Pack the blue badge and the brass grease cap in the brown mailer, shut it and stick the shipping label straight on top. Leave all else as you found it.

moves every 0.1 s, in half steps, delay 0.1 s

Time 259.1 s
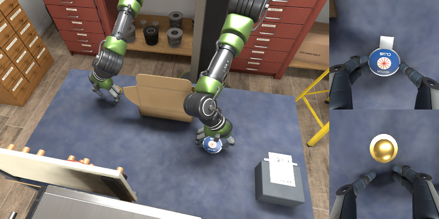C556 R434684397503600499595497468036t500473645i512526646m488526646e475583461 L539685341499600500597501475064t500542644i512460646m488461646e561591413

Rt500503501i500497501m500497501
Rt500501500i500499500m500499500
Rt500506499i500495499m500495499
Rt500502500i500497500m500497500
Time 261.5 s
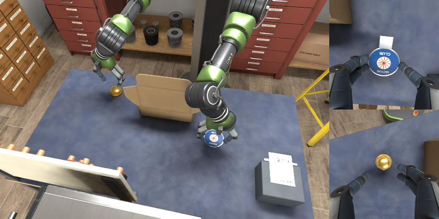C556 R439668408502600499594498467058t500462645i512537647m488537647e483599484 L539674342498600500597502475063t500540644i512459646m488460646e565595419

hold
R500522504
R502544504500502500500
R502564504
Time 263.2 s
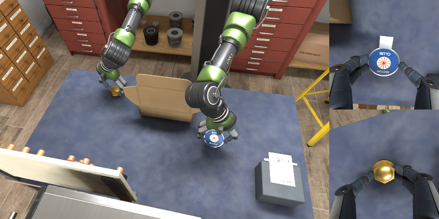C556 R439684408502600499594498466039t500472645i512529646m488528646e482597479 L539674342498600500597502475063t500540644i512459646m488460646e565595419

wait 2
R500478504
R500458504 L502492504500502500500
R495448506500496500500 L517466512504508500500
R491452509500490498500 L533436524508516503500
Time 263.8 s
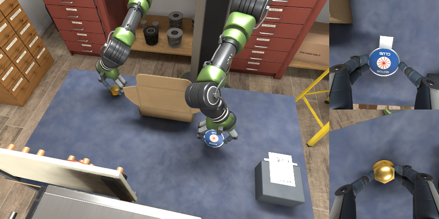C556 R439682409502600499594498466038t500472644i512528646m488528646e482597481 L539674341498600500597502475063t500540644i512459646m488460646e565595419

R488462515500486498500 L548410536510524503500
R486470519500482500500 L553396550510530503500
R484472518500480500500 L547390564506532503500
R482474520500478500500 L536390575500534502500
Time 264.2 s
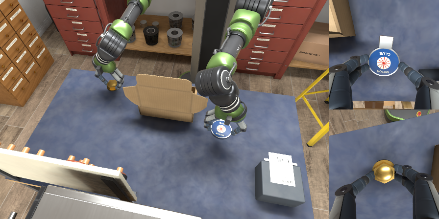C556 R438675410503600499596497472038t500472644i512528646m488528646e483599485 L545661346496600505593505464063t500540644i512459646m488460646e571600427

R480472518500478500500 L514398588494536499500
R479472522500476500500 L489410597489538495500
R477470522500476500500 L458432604487540490500
R477470522500476500500 L434454605485538488500
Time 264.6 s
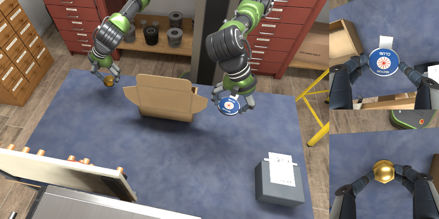C556 R434671413503600500599497485038t500472644i512528646m488528646e483601490 L549644360497600504584504445063t500540644i512459646m488460646e578605441

R480472520500476500500 L414478601487538488500
R482472518500478500500 L403496596489536491500
R484474518500480500500 L397510589495534493500
R484476518500480500500 L394520584496532496500
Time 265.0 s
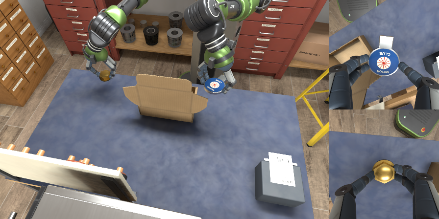C556 R430665417503600500600497500038t500472644i512528646m488528646e484603495 L534639378505600495567493427063t500540644i512459646m488460646e580607452

R484476518500480502500 L392528578500532498500
R484476516500480502500 L389532574504532500500
R486476517498482500500 L388536568506530503500
R486476517498482500500 L386538563507530505500
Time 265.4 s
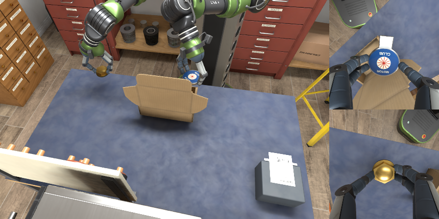C556 R428662419503600501599497510038t500472644i512528646m488528646e484603497 L518643389506600493555491417063t500540644i512459646m488460646e578606452

R486476517500482500500 L387542560509530505500
R486476517500482502500 L387542556511528507500
R488478517500482502500 L391542554509526507500
R488480515500484502500 L400538551509524507500
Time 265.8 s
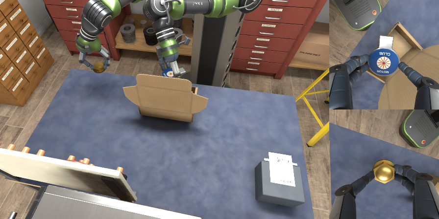C556 R425659421503600501598497521038t500472644i512528646m488528646e485604500 L499650399503600497539496408063t500540644i512459646m488460646e569605451

R490482513500486500500 L416532547507520505500
R493484509500490500500 L435526539506516505500
L461516526504510502500
R500492504 L482508514
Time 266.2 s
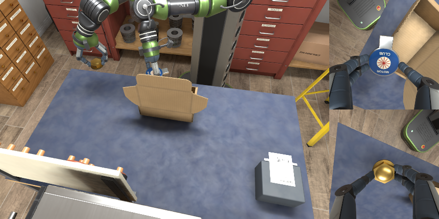C556 R423656424502600501596498529038t500472644i512528646m488528646e485605502 L483657407500600501528501404063t500540644i512459646m488460646e561603450

R502496502500498500500 L495500506
hold
hold
hold
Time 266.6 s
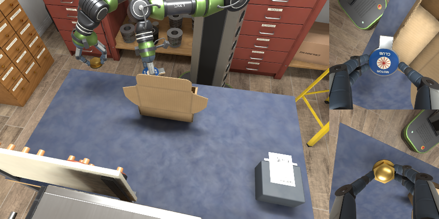C556 R423655424502600501595498530038t500472644i512528646m488528646e485605502 L481658409500600502526502403063t500540644i512459646m488460646e559602450

hold
hold
R504498500 L504498500
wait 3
B500500501
B497498510
B493495526
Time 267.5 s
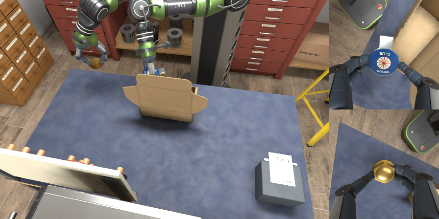C556 R423655423502600501595498531038t500472644i512528646m488528646e485605502 L481658409500600502526502404063t500540644i512459646m488460646e560602450

R504496502 B490491542
B487488555
B485486562
L502498502 B484486564
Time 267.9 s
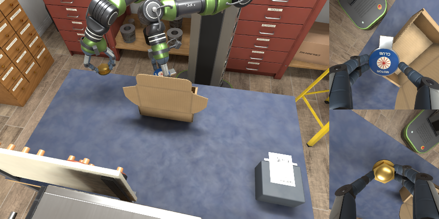C556 R435655413502600501590498544038t500472644i512528646m488528646e485605500 L495658406500600502539502408063t500540644i512459646m488460646e565602456

B485487560
B488489550
B492492535
B496496517
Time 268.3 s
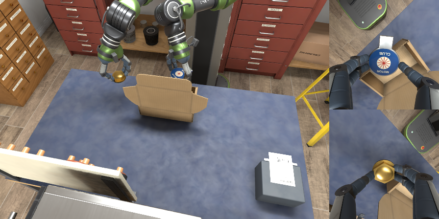C556 R451655402502600501581498558038t500472644i512528646m488528646e486605496 L511658406499600502554502416063t500540644i512459646m488460646e572602468

hold
hold
hold
hold
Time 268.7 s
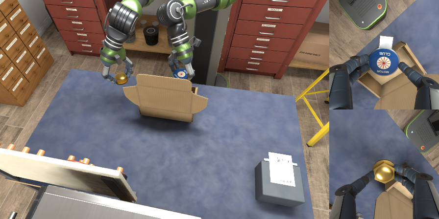C556 R452655401502600501580498559038t500472644i512528646m488528646e486605495 L512658405499600502555502417063t500540644i512459646m488460646e573602469

hold
hold
hold
hold
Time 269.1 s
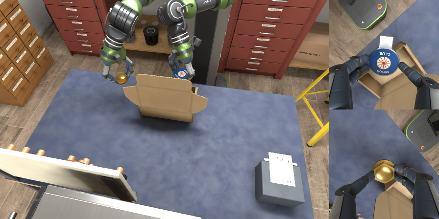C556 R452655401502600501580498559038t500472644i512528646m488528646e486605495 L512658406499600502555502417063t500540644i512459646m488460646e573602470

L496504479
L489512456
L481522423
L473530402
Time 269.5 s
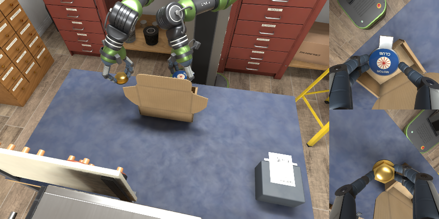C556 R452655401502600501580498559038t500472644i512528646m488528646e486605495 L511659401499600502555502417063t500540644i512459646m488460646e572602468

L476544409
L482556429
L492568461
L498572484
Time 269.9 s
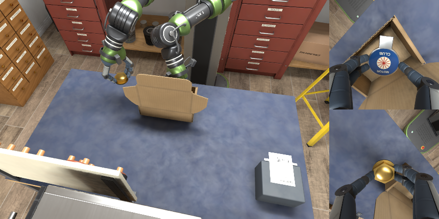C556 R452655401502600501580498559038t500472644i512528646m488528646e486605495 L507668387499600503556503417063t500540644i512459646m488460646e563595457

L502570498
L502564502
L502552502
L502544502t500488499i500511499m500510499
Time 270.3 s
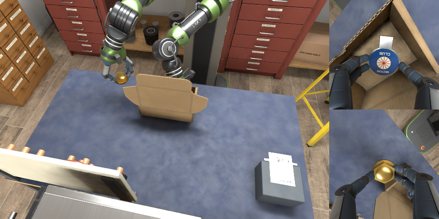C556 R452655401502600501580498559038t500472644i512528646m488528646e486605495 L507679386499600502555502417063t500540644i512459646m488460646e558592453

L502526502t500496500i500504500m500503500
Lt500501500i500499500m500499500
Lt500502500i500498500m500498500
Lt500503500i500497500m500497500
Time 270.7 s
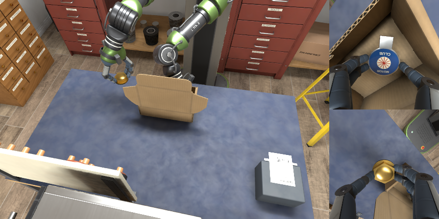C556 R452655401502600501580498559038t500472644i512528646m488528646e486605495 L507684386499600502555502417066t500542644i512458646m488459646e556589451

Lt500504500i500496500m500496500
Lt500505500i500496500m500495500
Lt500503501
Lm500498500
hold
L502496502
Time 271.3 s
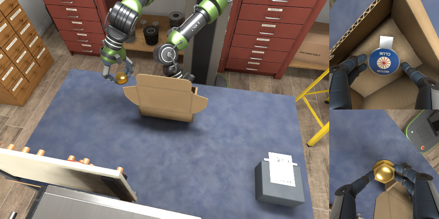C556 R452655401502600501580498559038t500472644i512528646m488528646e486605495 L507684386499600502555502417076t500547645i512454646m488454646e556589451

L502484502
L502466502
L504444502
R506498501 L506426503498500502500t500496500i500505500m500504500
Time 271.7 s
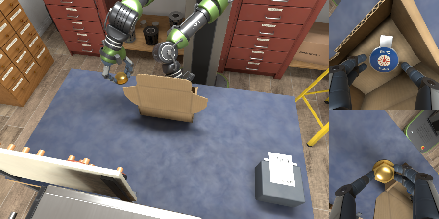C556 R452655401502600501580498559038t500472644i512528646m488528646e486605495 L506681386499600502555502417077t500547645i512454646m488454646e557590452

R519500494502500500500 L512422503493496511500t500488500i500512500m500512500
R538506486504500498500 L524426505483490522500t500496500i500504500m500504500
R565512479 L538436506476484535500t500498500i500502500m500502500
R589518476 L550444504469480545500t500499500i500501500m500501500
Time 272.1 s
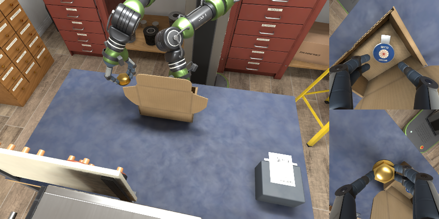C556 R456656400503600503580496559038t500472644i512528646m488528646e486604494 L508669386492600496558502418063t500540646i512461646m488461646e565596458

R607524478498502502500 L557450498466478550500t500492499i500506500m500506500
R617526479 L559454493464476554500t500497500i500503500m500503500
R615524477 L560454485465474556500t500497500i500503500m500503500
R606520472498500502500 L561452481465472556500t500491499i500508499m500508499
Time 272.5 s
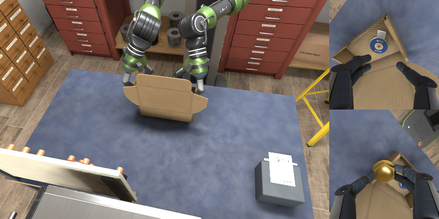C556 R473660396502600502581497559038t500472644i512528646m488528646e489604492 L516660385466591475567505426056t500536645i512464646m488464647e582605472

R586514470 L563452477467470557500t500497500i500502500m500502500
R564510469498498500500 L561454477467472557500t500501500
R537504480 L559456475469472557500
R517500490 L555458474472474555500
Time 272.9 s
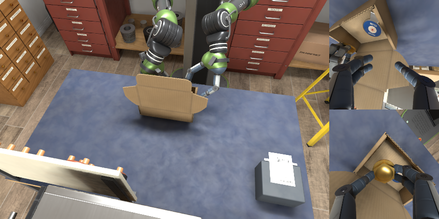C556 R487663390501600502581498559038t500472644i512528646m488528646e493602487 L526652380445569453575515436050t500534645i512467646m488466646e595607484

R504498498500498498500 L547462477476478548500
L536470482482484538500
L521480488487490523500
hold
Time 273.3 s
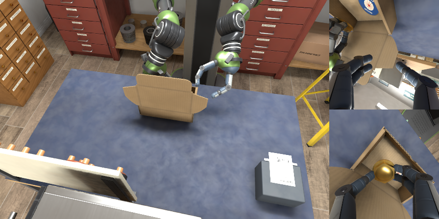C556 R488663390502600502580498560038t500472644i512528646m488528646e494602485 L533646376437546438577528442052t500535645i512466646m488466646e601607492

hold
R500498502
hold
hold
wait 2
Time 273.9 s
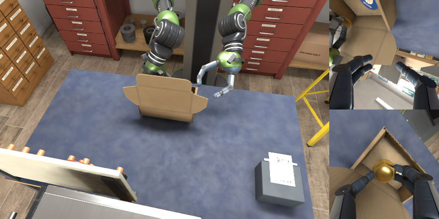C556 R488663390502600502580498560038t500472644i512528646m488528646e494602485 L534645375436543436577529443052t500535645i512466646m488466646e602607493

R498498502
L498498502
hold
hold
hold
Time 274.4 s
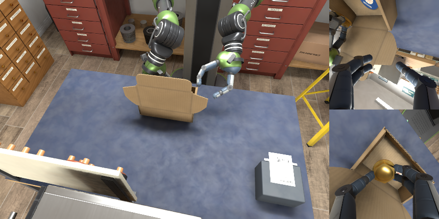C556 R488663390502600502580498560038t500472644i512528646m488528646e493602485 L534645375436543436577529443052t500535645i512466646m488466646e601607493

R500518504500496500500
R500540504500492500500
R500562504500492500500
R500570502498494500500
R500568502
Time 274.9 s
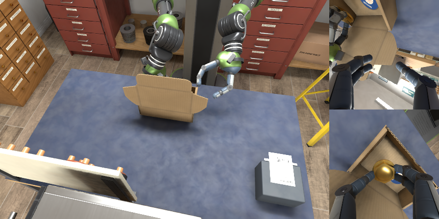C556 R488669390502600502578497562038t500472644i512528646m488528646e493602485 L534645375436544436577529443052t500535645i512466646m488466646e601607493

R502562502
R502550502
R502540504t500510498i500490498m500492499
R500526504t500503499i500497499m500497499
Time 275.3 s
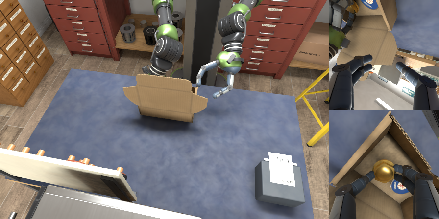C556 R488680390502600501577498563038t500472644i512528646m488528646e493601484 L534645375436544436577529443052t500535645i512466646m488466646e601607493

Rt500499500i500501500m500501500
Rt500498500i500502500m500502500
Rt500497500i500503500m500504500
Rt500496500i500504500m500504500
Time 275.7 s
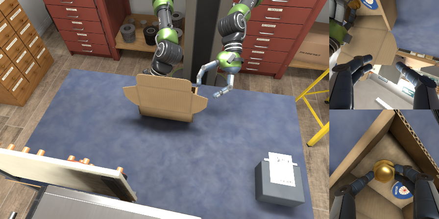C556 R488683390502600501577498563042t500471645i512530646m488529646e494601483 L534645375436543436577529443052t500535645i512466646m488466646e601607493

Rt500496500
Rm500502500
Rm500502500
Rt500498500i500501500
R500496502t500498501
R500482502
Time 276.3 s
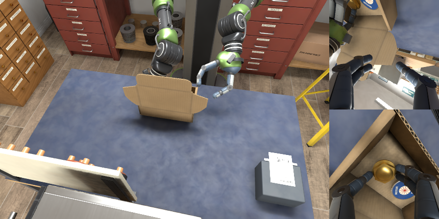C556 R488683390502600501577498563050t500466645i512534646m488533646e494601483 L534645375436544436577529443052t500535645i512466646m488466646e601607493

R500466502
R500442502
R500424504
R491420509491508493500
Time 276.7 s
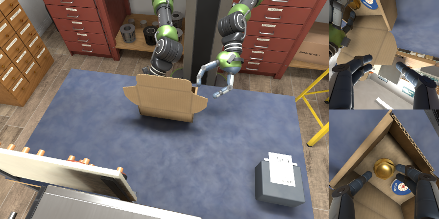C556 R488679390502600501577498563052t500464645i512534646m488534646e493602484 L534645375436543436577529443052t500535645i512466646m488466646e601607493

R478424514480514484500
R464438518467522472500
R452448517456526465500
R446456514452530460500
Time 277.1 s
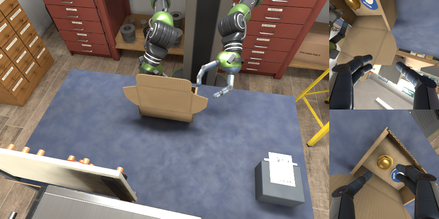C556 R485666391509599491581498558052t500464646i512534646m488534646e491604493 L534645375436543436577529443052t500535645i512466646m488466646e601607493

R441456507450530460500
R439454501450532458500
R440454499450534458500
R441454501451536456500
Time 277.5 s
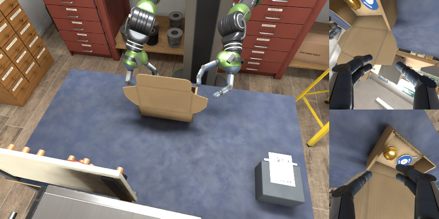C556 R476659392527588462589492545052t500464646i512534646m488534646e489607506 L533645375436543436577529443052t500535645i512466646m488466646e601607493

R445456504450536458500
R449456504450534460500
R456458501452532464500
R464464498459526471500
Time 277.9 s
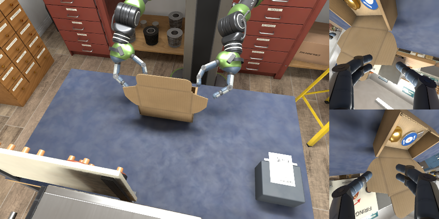C556 R467651391536565433593480530052t500464646i512534646m488534646e491607515 L533645375436544436577529443052t500535645i512466646m488466646e601607493

R474472497468520478500
R486484498480512486500
hold
hold
